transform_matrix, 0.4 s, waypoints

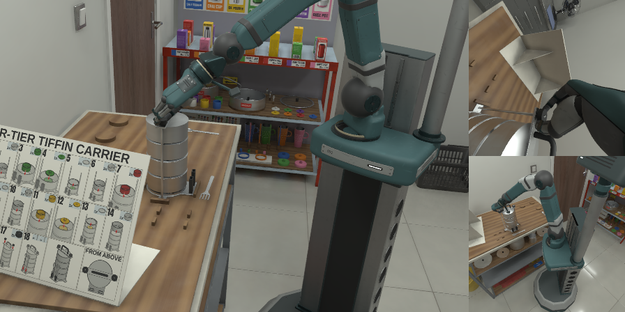R 501 -331 1148, 2 -57 -82, 100 2 1, 11, tips 14 28 124, 15 64 125, 7 44 71. Base. Camera 1325 459 1620, -74 -51 -45, -59 80 6
matrix: -0.012 1.000 0.025 0.501 0.821 0.024 -0.571 -0.331 -0.571 0.014 -0.821 1.148; gripper: 0.011; thumb: 0.014 0.028 0.124; index: 0.015 0.064 0.125; middle: 0.007 0.044 0.071
base: 0.000 0.000 0.000

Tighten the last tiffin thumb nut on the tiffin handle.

matrix: 0.513 0.858 -0.035 0.501 0.853 -0.514 -0.090 -0.334 -0.096 0.016 -0.995 1.149; gripper: 0.000; thumb: 0.016 0.042 0.121; index: 0.017 0.052 0.121; middle: 0.007 0.044 0.067
